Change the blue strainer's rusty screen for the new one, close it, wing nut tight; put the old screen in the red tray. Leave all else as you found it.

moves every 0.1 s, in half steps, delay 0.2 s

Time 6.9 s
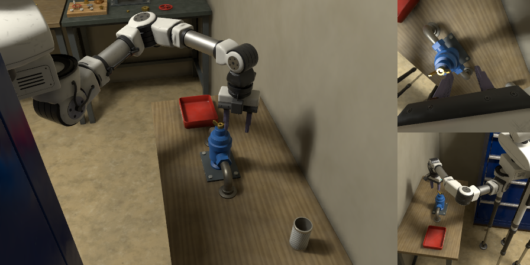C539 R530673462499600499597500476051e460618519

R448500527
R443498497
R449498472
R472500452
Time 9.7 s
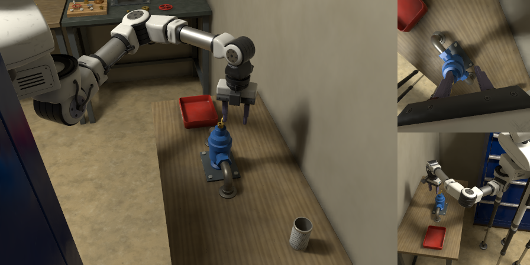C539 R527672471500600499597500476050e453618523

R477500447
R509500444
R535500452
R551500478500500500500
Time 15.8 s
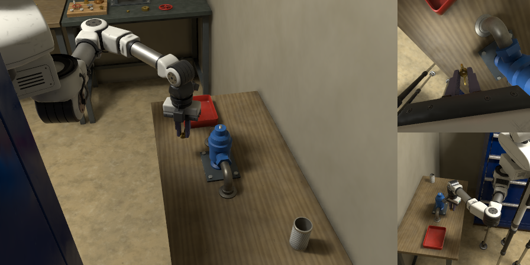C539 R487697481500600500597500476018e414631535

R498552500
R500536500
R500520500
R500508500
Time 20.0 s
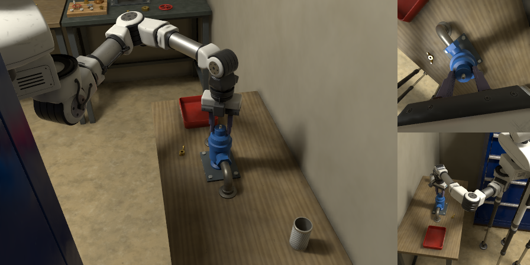C539 R517679467500600500597500476036e448620526

R500488500500500500490
R500468500500500500490
R500440500
R500412500500500500500
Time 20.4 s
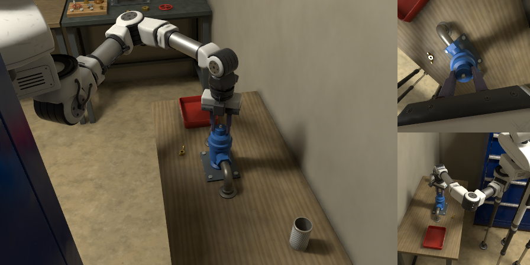C539 R517678467500600500597500476036e448620526

R495410495
R486428490
R468458479
R450490464
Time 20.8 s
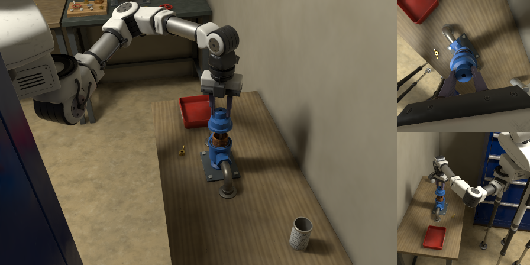C539 R516661467500600500597500476036e447612525

R438522453
R436550452
R438570457
R447582462
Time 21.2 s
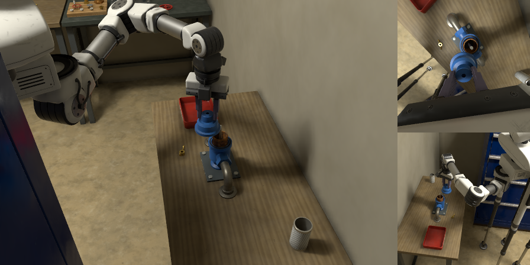C539 R505662458500600500597500476036e444610525

R456590469
R468596475
R477594481
R484584488
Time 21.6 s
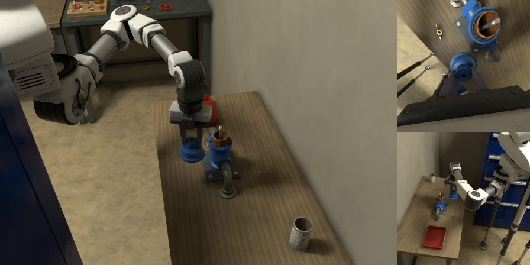C539 R494681451500600500597500476036e444616527

R489572494e512542500
R493560497
R498546498
R500530500
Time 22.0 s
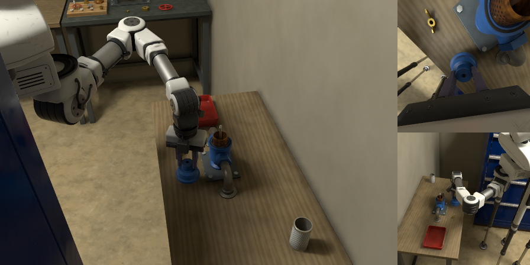C539 R491701448500600500597500476036e448627527

R500516500
hold
hold
R500502502500500500515
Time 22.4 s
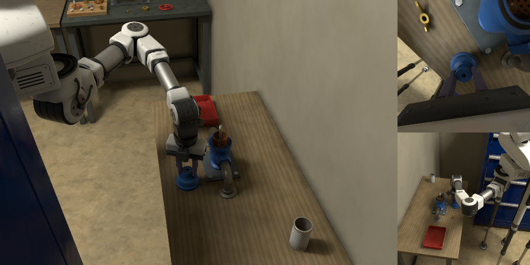C539 R491705448500600500597500476036e449629527

hold
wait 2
R500502500
hold
R500496500500500500513
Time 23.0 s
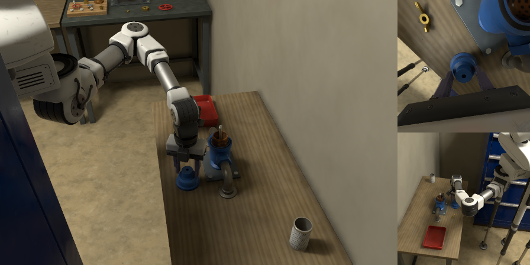C539 R491706448500600499597500476051e449629527

R500480500
R502458502
R509434507
R518416513
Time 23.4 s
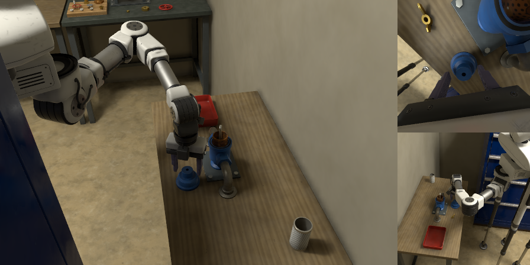C539 R491703448500600500597500476064e448629527

R532410523
R544414531
R553422538
R560432543
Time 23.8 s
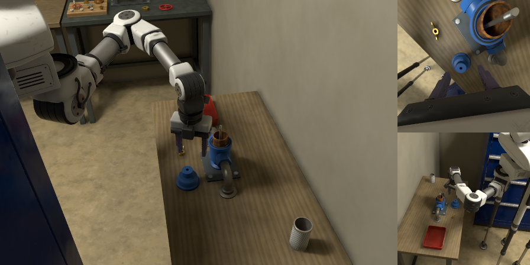C539 R496685452500600500597500476064e446620527

R564450546
R564474546
R553508540
R539536530
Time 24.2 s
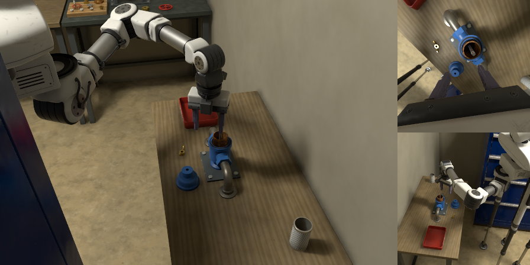C539 R510672462500600499597500476064e445614526

R523560517
R509570507
R502558502
R500538500e504528501
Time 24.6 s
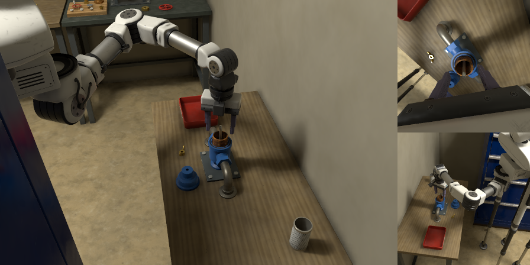C539 R517681467500600500597500476064e448618526

R500518500e500518502
R500506500
hold
hold
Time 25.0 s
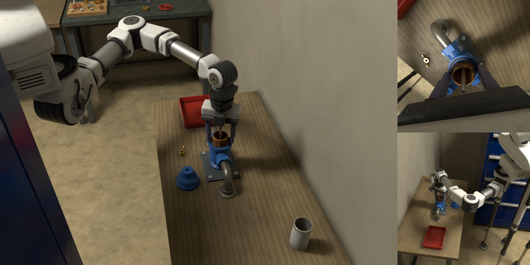C539 R517688467500600500597500476064e448624526

hold
R500500500500500500481
hold
hold
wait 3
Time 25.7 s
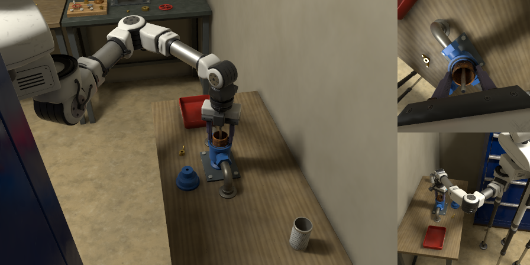C539 R517688467500600500597500476049e448624526

R500488500
R500466500500500500496
R500438500
R500410500
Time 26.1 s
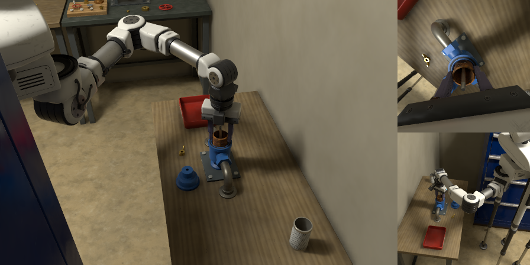C539 R517686467500600500597500476048e448623526

R500394500
R500390500
R499402504
R496424515
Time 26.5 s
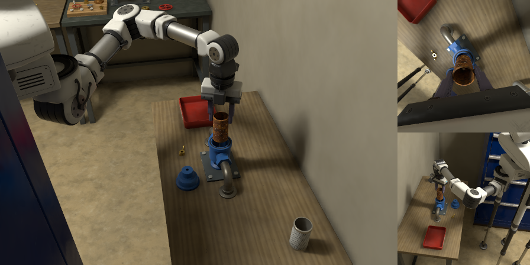C539 R517666467500600500597500476048e447615525

R490452538
R482480568
R476504591
R474522601
